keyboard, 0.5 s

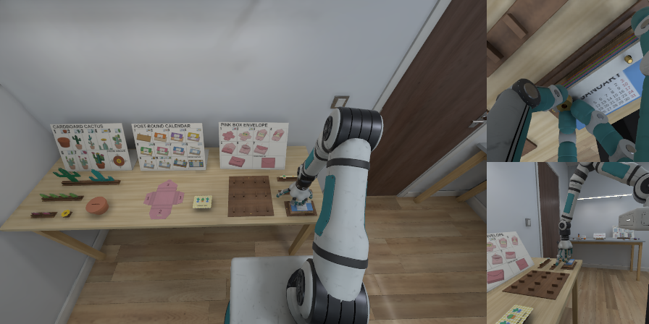R 280 889 496, 0 100 0, -4 0 -100, 10, tips 0 -14 146, 89 -29 145, 6 9 145, -9 11 147, -89 -29 145. Base. Camera 936, 0 75 66, 100 0 0

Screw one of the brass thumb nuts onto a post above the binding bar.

> q19 z2 thumb 0 -9 4 middle 4 2 2 ring -4 13 6
